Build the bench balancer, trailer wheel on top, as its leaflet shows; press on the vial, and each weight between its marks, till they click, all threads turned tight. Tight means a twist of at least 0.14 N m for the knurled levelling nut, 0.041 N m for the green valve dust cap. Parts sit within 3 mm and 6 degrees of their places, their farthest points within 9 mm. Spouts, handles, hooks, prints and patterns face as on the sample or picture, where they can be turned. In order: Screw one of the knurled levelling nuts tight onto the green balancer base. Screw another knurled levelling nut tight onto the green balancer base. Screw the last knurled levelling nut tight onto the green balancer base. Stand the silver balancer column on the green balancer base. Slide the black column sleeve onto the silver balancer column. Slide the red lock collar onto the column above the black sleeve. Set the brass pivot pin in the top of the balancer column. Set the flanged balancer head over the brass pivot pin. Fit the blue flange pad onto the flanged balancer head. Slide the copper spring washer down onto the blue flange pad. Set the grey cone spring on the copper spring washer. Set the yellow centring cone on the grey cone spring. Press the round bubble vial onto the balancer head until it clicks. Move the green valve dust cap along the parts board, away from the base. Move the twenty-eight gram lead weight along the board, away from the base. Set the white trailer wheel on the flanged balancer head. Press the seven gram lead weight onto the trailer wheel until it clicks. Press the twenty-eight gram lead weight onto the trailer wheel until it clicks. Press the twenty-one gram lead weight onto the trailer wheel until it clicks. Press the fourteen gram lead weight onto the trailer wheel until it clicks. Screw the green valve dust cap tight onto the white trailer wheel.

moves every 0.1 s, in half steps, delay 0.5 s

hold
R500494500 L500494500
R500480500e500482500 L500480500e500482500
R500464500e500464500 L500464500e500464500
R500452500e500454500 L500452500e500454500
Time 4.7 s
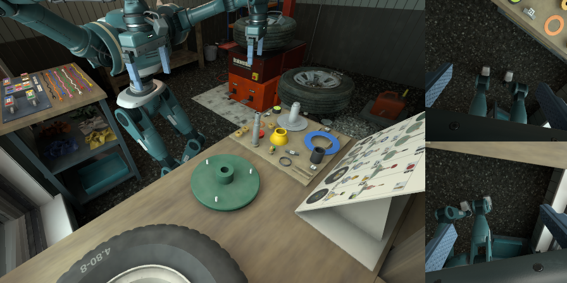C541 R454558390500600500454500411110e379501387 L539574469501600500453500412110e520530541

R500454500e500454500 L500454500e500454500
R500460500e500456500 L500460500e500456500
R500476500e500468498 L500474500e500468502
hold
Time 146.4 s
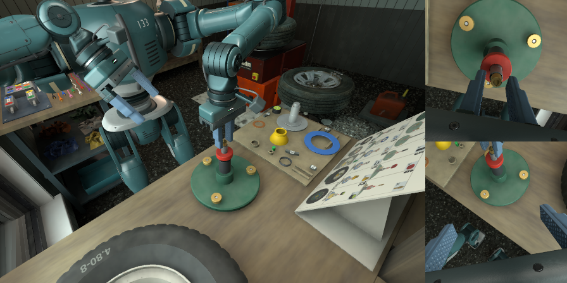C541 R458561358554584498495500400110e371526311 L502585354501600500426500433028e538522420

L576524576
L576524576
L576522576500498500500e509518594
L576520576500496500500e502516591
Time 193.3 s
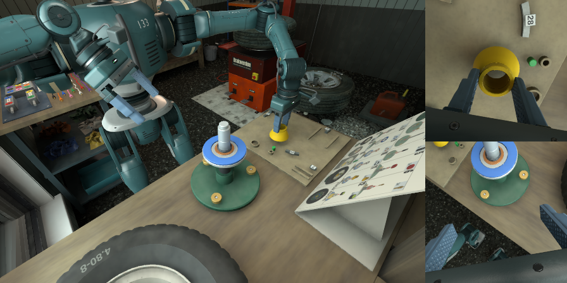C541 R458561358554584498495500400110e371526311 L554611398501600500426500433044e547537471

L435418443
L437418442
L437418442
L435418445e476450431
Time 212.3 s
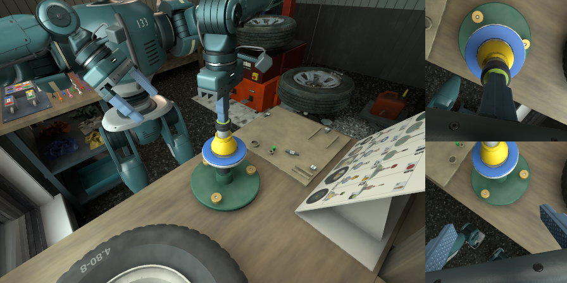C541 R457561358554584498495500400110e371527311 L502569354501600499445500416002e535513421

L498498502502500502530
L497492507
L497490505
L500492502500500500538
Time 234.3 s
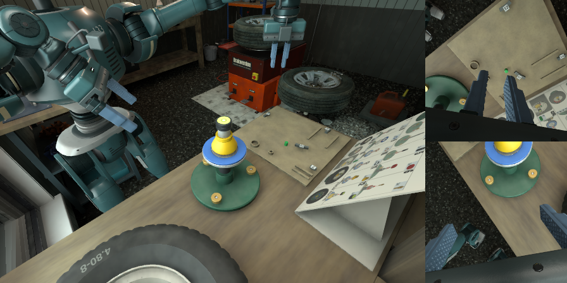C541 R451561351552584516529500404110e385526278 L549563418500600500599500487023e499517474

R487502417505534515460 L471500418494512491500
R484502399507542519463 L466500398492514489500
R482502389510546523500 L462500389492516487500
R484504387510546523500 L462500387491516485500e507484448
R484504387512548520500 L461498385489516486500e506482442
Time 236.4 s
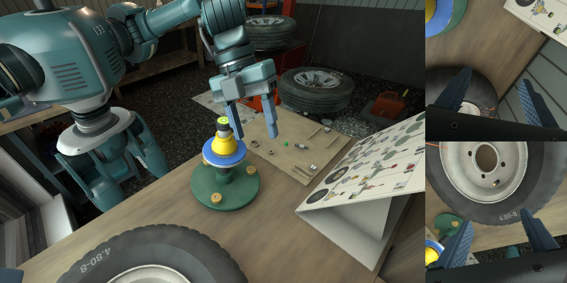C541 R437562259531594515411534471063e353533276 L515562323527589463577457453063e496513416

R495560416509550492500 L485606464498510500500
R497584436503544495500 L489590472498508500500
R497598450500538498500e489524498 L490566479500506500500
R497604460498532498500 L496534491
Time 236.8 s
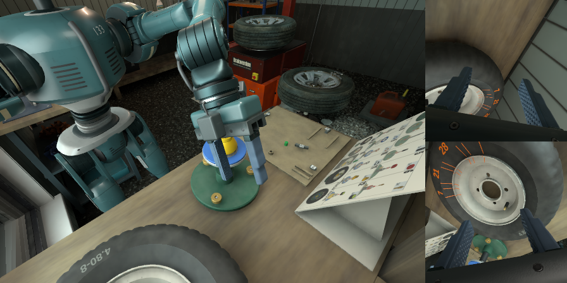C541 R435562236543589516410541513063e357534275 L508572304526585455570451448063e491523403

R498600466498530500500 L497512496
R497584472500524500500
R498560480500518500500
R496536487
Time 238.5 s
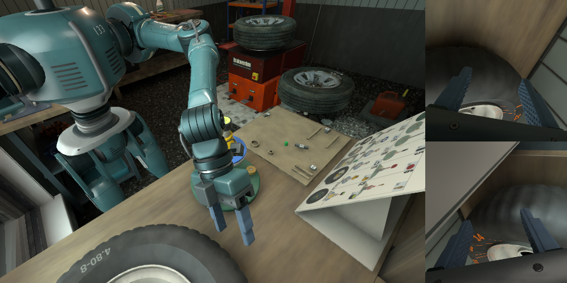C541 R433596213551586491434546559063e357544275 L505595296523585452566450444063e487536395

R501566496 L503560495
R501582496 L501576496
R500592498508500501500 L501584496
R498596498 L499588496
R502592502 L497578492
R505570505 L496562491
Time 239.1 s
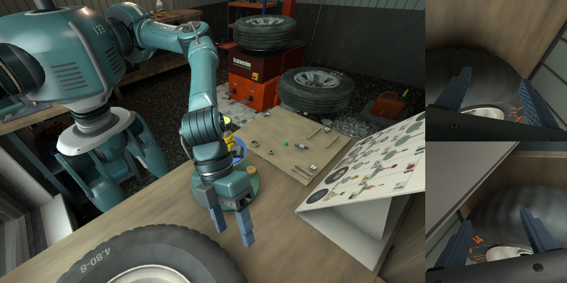C541 R433601213551586491434546559063e358546275 L505599296523585452566450443063e486540394

R510542510 L491538485
R513516518 L485516482
R519500525 L482500481
R519496525 L480498479
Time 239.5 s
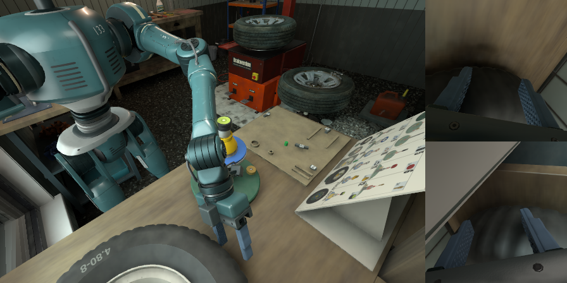C541 R434617213550586490434546559063e363553276 L505616295522585452566451443063e483550392

R524496530 L475498476
L475498476
hold
L475498476
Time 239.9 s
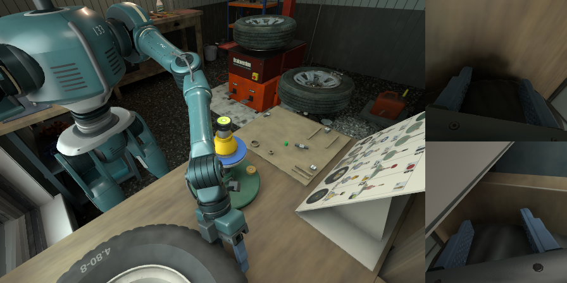C541 R435625214550586492434544561063e365556276 L504623293523585453566451443063e478554389

hold
hold
R528486530 L475486476
R528472530 L475474476
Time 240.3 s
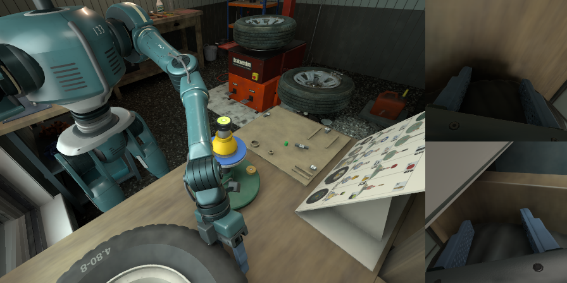C541 R435625214549586490435544561062e364555276 L504623293523586455565451441064e477554388

R528454530 L475454474
R527434528 L473436474
R530426529 L471426477
R532434529 L468434481
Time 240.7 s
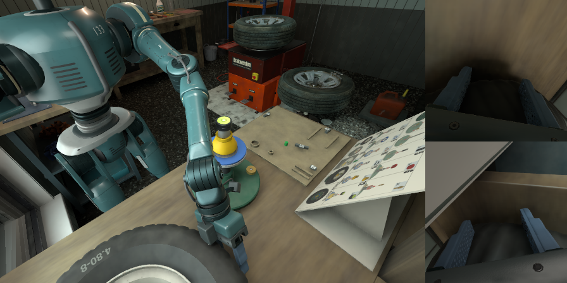C541 R435625214549587490435544561063e363555276 L504623293523586455564452441064e477554388

R534454529
R533466527 L470466479
R532470529
hold
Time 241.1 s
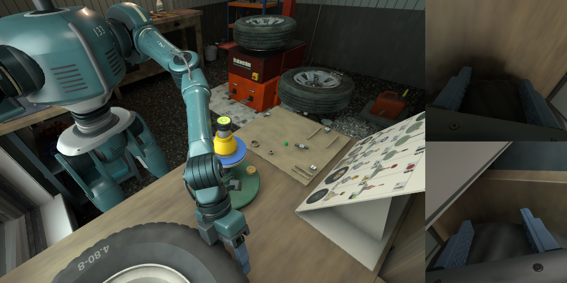C541 R434620215547588491434542563063e361552276 L505617292524586455564451441064e479550389

hold
hold
R531456527 L468458479
R532440529 L468440479
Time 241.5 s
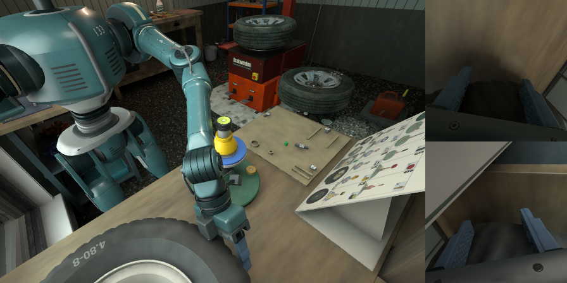C541 R434618215547588491434542563063e360551276 L505615292525586455564451441064e480548389

R532418529e491470497 L468420481
R532406529 L469408483
R534392529 L471392483
R534382532 L471382485
R536376540 L473376495
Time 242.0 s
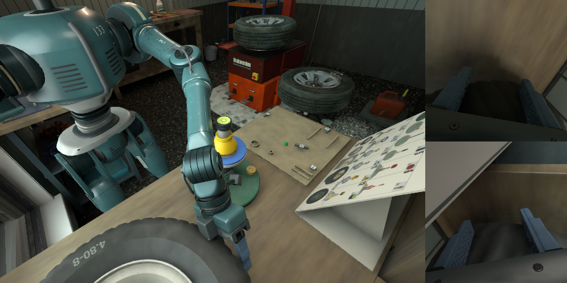C541 R434616214547588491434541563063e360550276 L505614292525586455564451441064e480547389

R539374550 L476378504
R543376559500492488500 L480380514
R546376567 L483382521
R546380577 L485384531e517432540
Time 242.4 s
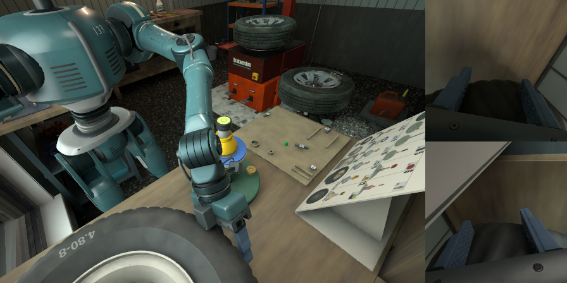C541 R434603215546588491434541563063e358544275 L505600292525586455564451441064e483538392

R547382583 L488386537491496506500
R548388589 L491392542
R551396594 L492398548
R553408602 L496410556
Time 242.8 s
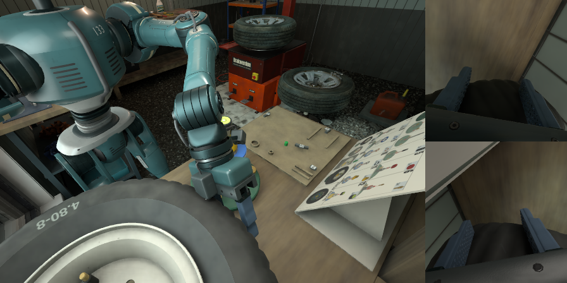C541 R436585219546588492434541563063e355539275 L507581297525586455564451441064e488527398

R554418610e504478501 L499422563
R555432616500494488500e502478502 L500436571
R556444622 L503448575
R555458624 L504460577
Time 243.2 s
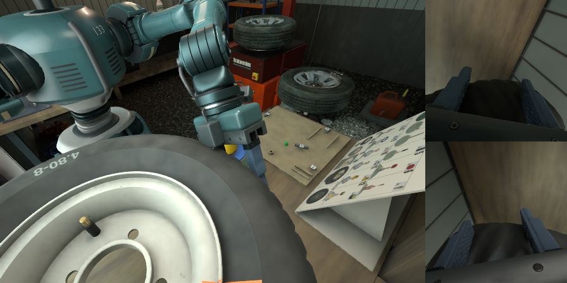C541 R440570228547588491434541562063e353536276 L510567306526585455564450441064e493518407

R553466625 L505466576
R553468625 L505470576
R551468625 L505470576
R550468623 L505468574e500496577
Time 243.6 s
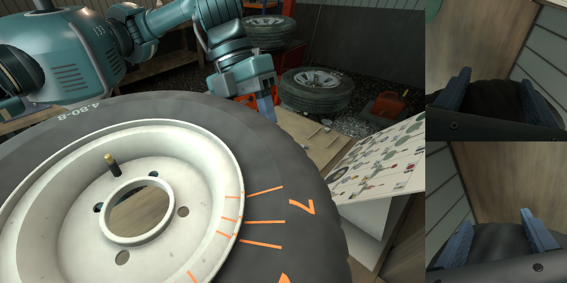C541 R448559246547588491433542562063e354532276 L517556325526585455564450441064e500512428

R550470623 L505468574492498503500
R548470623502494489500 L505468574
R546472622 L505470572
R546472624e562474505 L507470572
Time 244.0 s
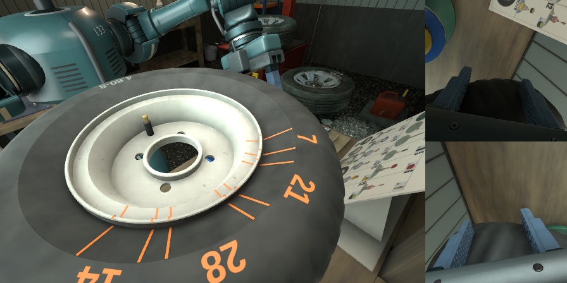C541 R456558265547588491433542561063e358531275 L524556344525585455564450442064e503514447

R546474622 L507472572
R545482618 L506484566
R542496608 L502496557492498503500
R532512590 L495514540e485514541
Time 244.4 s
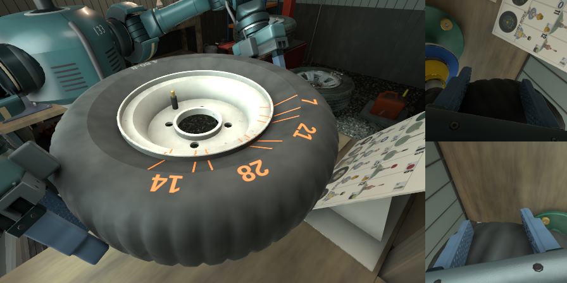C541 R463558284548587490433543561063e366529275 L531556363526585455564450442064e502517464

R525524571 L487524519
R518534554 L480532502
R515540540 L478538488
R514542532 L476540480
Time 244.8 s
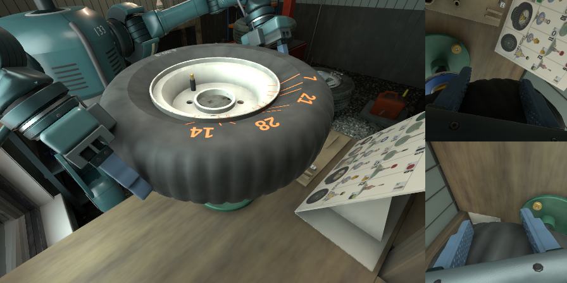C541 R470560302548587490433544560063e378527276 L538557382526585454564450442064e499523479

R512540530 L476540478
R511536528 L473538476
R509532529e511516502 L473534476
R511522528 L475522476
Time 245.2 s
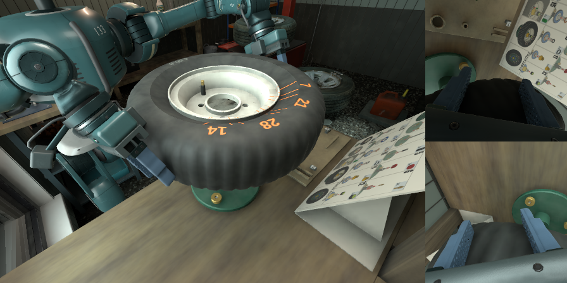C541 R473570310548587490433544560063e382529277 L541567390526585454564449442064e497526484

R511508528 L475508476
R513490528 L475492476
hold
hold
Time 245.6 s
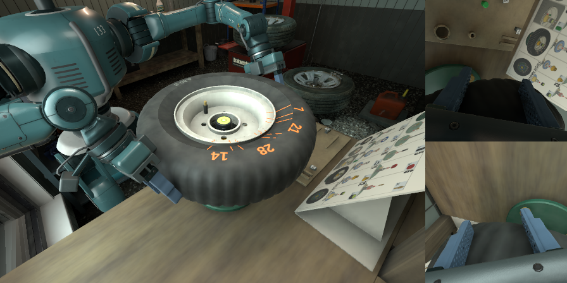C541 R474586310548587490433544560063e382537276 L541583390526585455564449442064e497532485

hold
R513476526504498487500 L477478472490500502500
R512486524501498486500 L478488469488500502500
R512494524501496486500 L476496470488500502500
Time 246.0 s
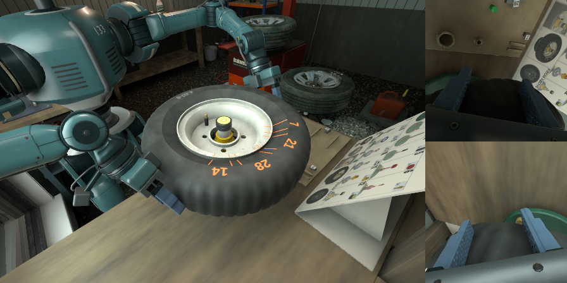C541 R473593310548587490433544560063e383539276 L541590391526585455564450442064e498533485

R514492524501496486500 L477494472488500500500
R513490526 L477492474
R513486528 L477490476
R513484528505496491500 L477488476
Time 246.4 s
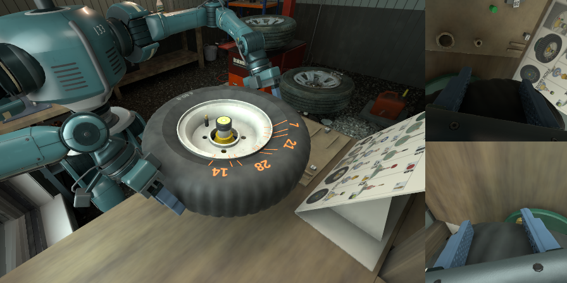C541 R473595310549586489434545560063e382540276 L541591390527585454564449443064e498534485

R513484528 L479486475
R513488526 L479488475
R512492524 L482492479e505496491
R508496513 L490496488e503496493
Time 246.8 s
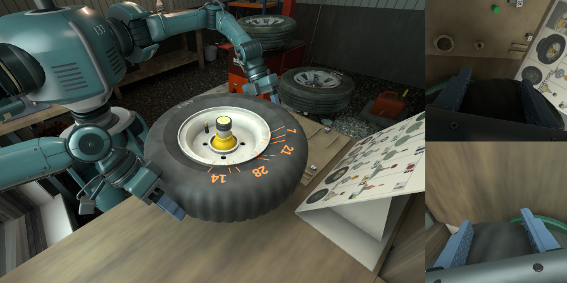C541 R473599310551585488435547559063e382542276 L541596390528583452563446444064e498535485

R502496502 L501496496
R497484492 L509484505
R491466485 L514466512
R492438487e479466494 L510440512
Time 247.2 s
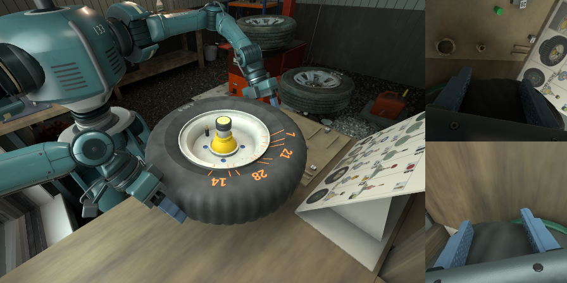C541 R473601310552585488435548559063e382544276 L541598390528583451563446444064e498536485

R495420495 L505420505
R500410498 L500410500
R500410500 L500408498
R500410500 L500410498
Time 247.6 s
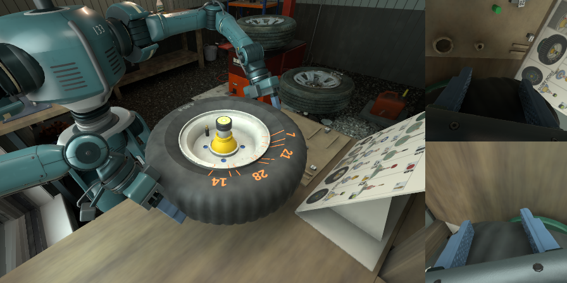C541 R473598308554584490436549559063e379543276 L542595391527582449564446445063e497535486

R502412500 L502412500e499468494
R502422500 L502422500
R500440500 L500440500
R500466500 L500468498
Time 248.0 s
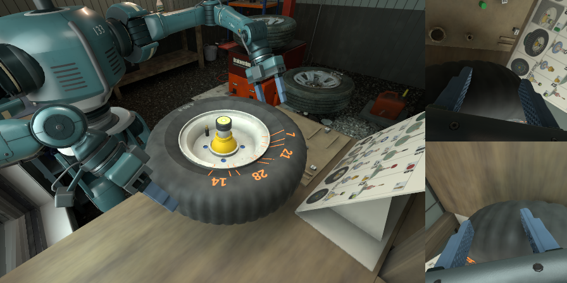C541 R472581308554583490436549559063e377535275 L543578391526582449564446445063e496531487

L500488500
hold
hold
hold
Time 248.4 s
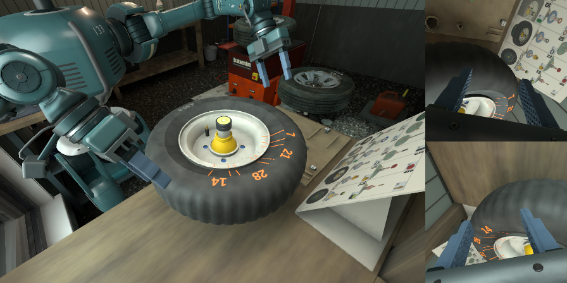C541 R472565308554583491436549559063e377529276 L543562391526582449564446445063e496526486

hold
L502500502
hold
L500498502
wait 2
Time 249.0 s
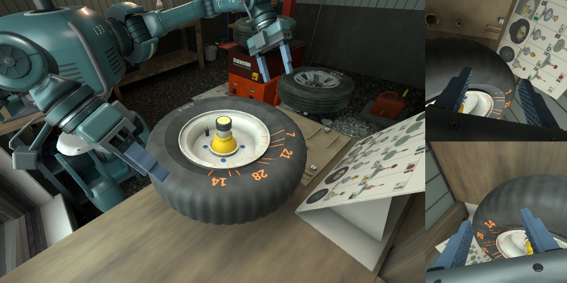C541 R472564308554583491436549559063e377528276 L542560391526582449564446445063e496526486

hold
B500502498
B501505494
B501511488
B502517481
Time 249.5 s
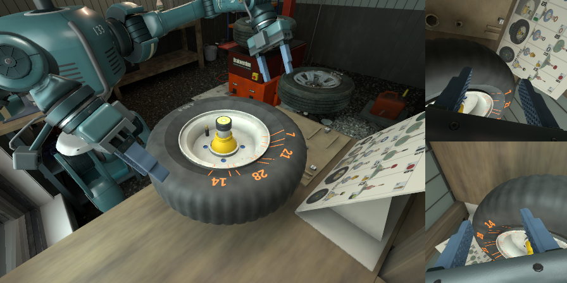C541 R472564308554583491436549559063e377528276 L543560392526582449564446445063e496526486

B502523475
B503527469
B503531465
B504534461
B504536459
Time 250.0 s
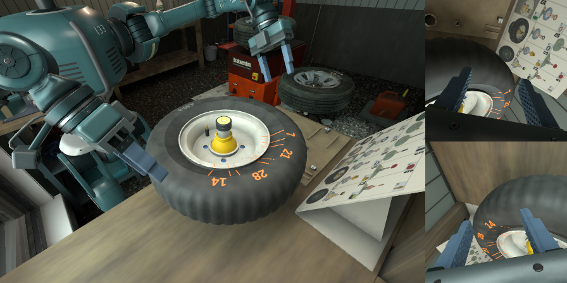C541 R472564308554583490437549560063e377528278 L544560391526582449563446444063e498526486

B505537458
B505538457
B505536459
B504534460
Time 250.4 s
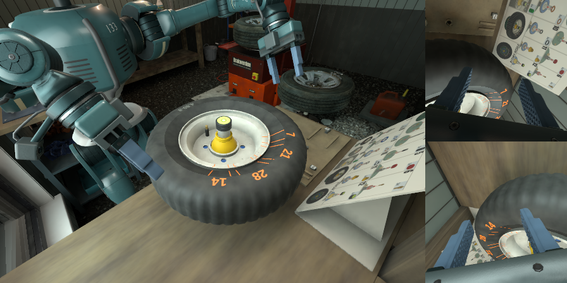C541 R470564310553583484443549566063e371528291 L549560385520582447557446438063e516526484

B504532463
B503529467
B503525472
B502520477
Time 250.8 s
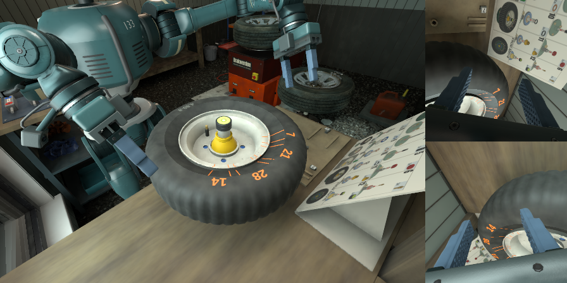C541 R468563312551583479450549572063e369528302 L555560378515582445550446433063e531526481

B501514484
B500508491
hold
hold
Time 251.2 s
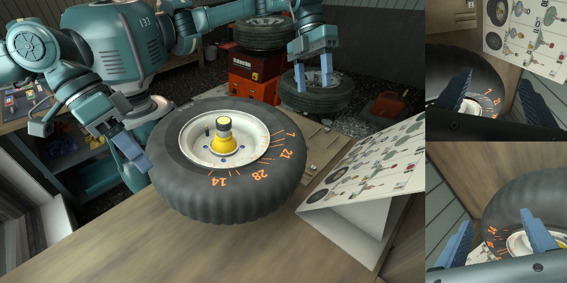C541 R466564314548583473459549577063e366528317 L561560369508582443542446427063e550526474

hold
hold
hold
L508510499504472501460
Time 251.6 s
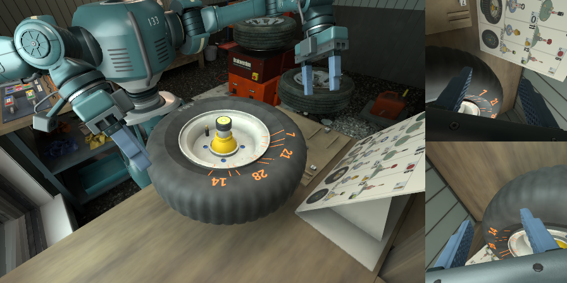C541 R466563315547583471462549579063e366528321 L562560366505582443539446425063e554526472

L514520500511442502460
L518530499515420503460
L520532500516408507500
L521534502514402510500e497476425
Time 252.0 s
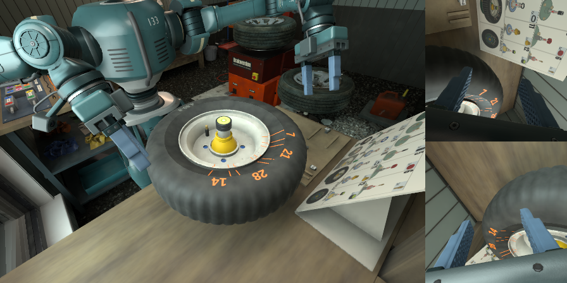C541 R465564315547583471462549579063e366528321 L562560366506582443539446426063e554526472

L517534503510398512500e492476420
L515534503508398513500e490484419
L513534504507400515500e488494421
L509534503503400518500e487502427
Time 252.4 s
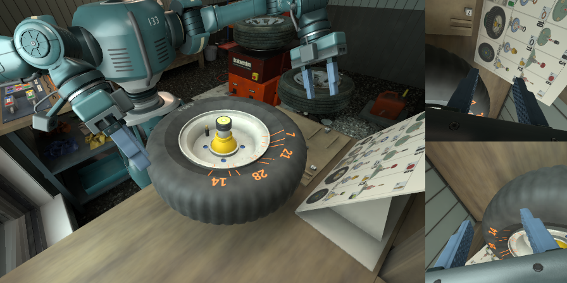C541 R465563315547583471462549579063e366528321 L565565366525586456568452445037e554523463

L509536503501400518500
L506534499497400517500
L506534497495400515500
L505534495492400514500
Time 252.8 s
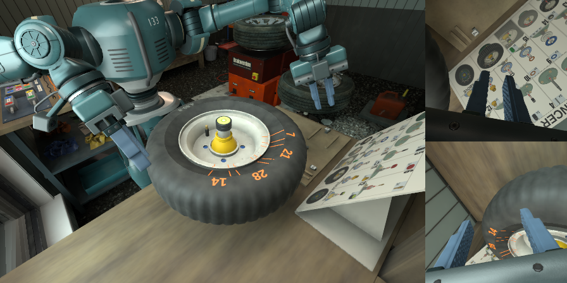C541 R465563315547583471462549579063e366528321 L569572367538592487592462502019e552519447

L505534495488400512500
L505534493485400509500
L506534491485398507500
L508534488483398505500
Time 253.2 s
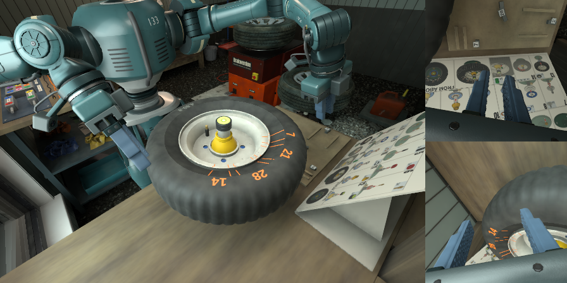C541 R466564315547583471462549579063e366528321 L571579367525596511572474564019e550523434

L510536488482400501500e506514509
L510546488483402497500
L510560488485410497500
L507582493489440498500
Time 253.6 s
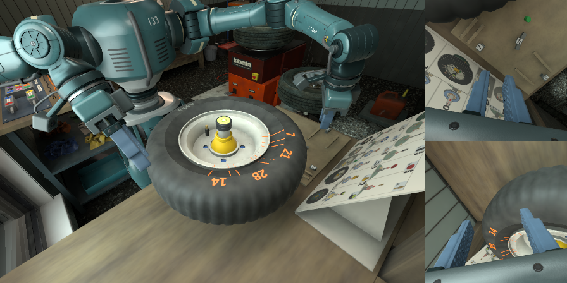C541 R466563315547583471462549579063e366528321 L572586366507599514512485598019e549528430

L506596497496474499500
L502586500498494498500
L500564500
L500534502
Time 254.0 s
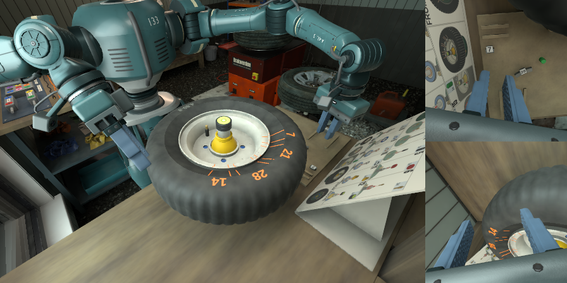C541 R466563315547583471462549579063e366528321 L573593363499600505452496588019e550531431

hold
hold
hold
hold
